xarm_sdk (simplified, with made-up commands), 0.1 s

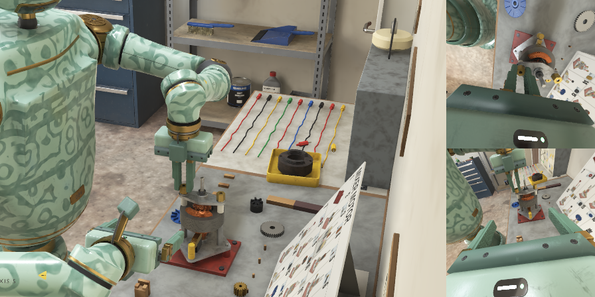R 432 -223 211, -4 95 -30, 100 4 0, 110. L 409 11 170, 0 -1 -100, 100 5 0, 15. Base. Camera 818 -995 823, -27 84 -46, 95 32 2
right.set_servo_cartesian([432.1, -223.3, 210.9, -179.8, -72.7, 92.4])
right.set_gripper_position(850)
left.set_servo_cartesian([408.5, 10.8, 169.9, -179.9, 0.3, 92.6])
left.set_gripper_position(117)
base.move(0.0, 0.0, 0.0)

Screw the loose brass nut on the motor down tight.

right.set_servo_cartesian([432.5, -222.8, 210.6, -179.7, -72.7, 92.3])
left.set_servo_cartesian([409.1, 10.8, 169.4, -179.8, 0.3, 86.0])
left.set_gripper_position(79)
